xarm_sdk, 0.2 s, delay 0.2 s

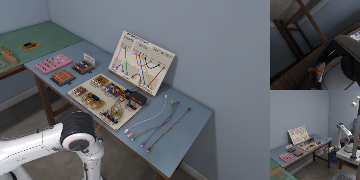R 557 -10 760, 92 37 14, -29 87 -39, 0, tips 25 51 154, 26 80 156, 10 64 89, -14 61 79, -31 60 73. Base. Camera 133 -521 1719, 62 42 -66, 63 -77 11
arm.set_servo_cartesian([556.9, -9.6, 759.5, -70.2, 65.6, -50.0])
arm.set_gripper_position(0)
arm.move_thumb(24.6, 51.3, 153.7)
arm.move_index(26.0, 79.5, 155.9)
arm.move_middle(9.5, 64.0, 88.7)
arm.move_ring(-14.1, 60.5, 79.5)
arm.move_little(-31.2, 59.8, 72.6)
base.move(0.0, 0.0, 0.0)

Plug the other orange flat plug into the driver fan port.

arm.set_servo_cartesian([554.5, -4.6, 788.5, -77.4, 49.0, -50.1])
arm.set_gripper_position(4)
arm.move_thumb(26.2, 62.6, 148.8)
arm.move_index(27.9, 67.9, 149.8)
arm.move_middle(9.5, 64.1, 88.7)
arm.move_ring(-14.3, 60.9, 78.9)
arm.move_little(-30.6, 59.7, 72.7)
base.move(-0.2, 0.0, 0.0)
